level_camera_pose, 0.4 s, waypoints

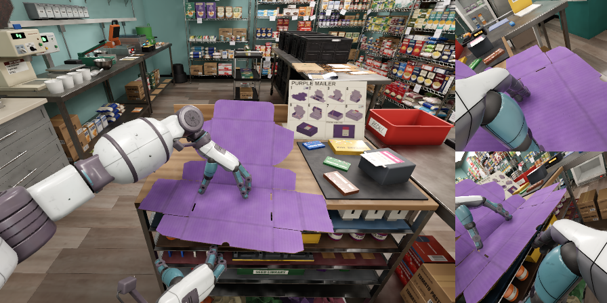R -103 542 353, -28 46 84, 96 6 29, 119, tips 22 -14 152, 30 130 153, 6 130 154. L -14 488 552, -2 99 -13, -100 -1 9, 119, tips 21 13 152, 30 -130 154, 6 -130 154. Base. Head 0 31. Camera 514, 0 52 85, 100 0 0
R474636338472546584596506529119t500500500i500500500m500500500 L497622388498599487400499509119t500500500i500500500m500500500 B500500500 E500500

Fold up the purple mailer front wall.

Ri500499500 L497627388498599486400499509119m499500500
